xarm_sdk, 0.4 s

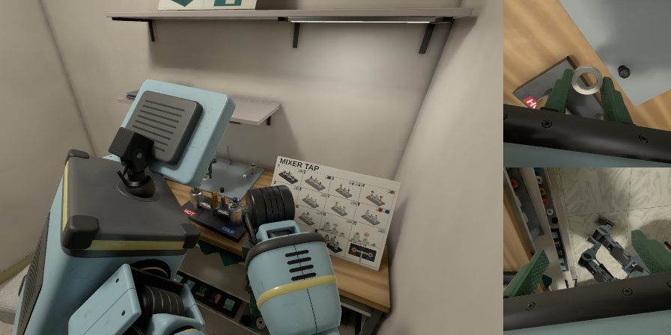R 299 -301 218, 0 0 -100, -77 -63 0, 110. L 428 325 106, 0 1 -100, 95 -30 0, 38. Base. Camera 99 -544 687, 48 72 -51, 83 -55 1
right.set_servo_cartesian([299.4, -301.2, 217.8, 179.9, 0.0, -50.8])
right.set_gripper_position(850)
left.set_servo_cartesian([427.7, 325.3, 106.3, 179.9, -0.5, 72.3])
left.set_gripper_position(291)
base.move(0.0, 0.0, 0.0)

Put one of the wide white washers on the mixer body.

right.set_servo_cartesian([299.0, -301.4, 217.8, 179.9, 0.0, -50.8])
left.set_servo_cartesian([417.2, 234.1, 154.6, 179.9, -0.2, 72.3])
left.set_gripper_position(254)
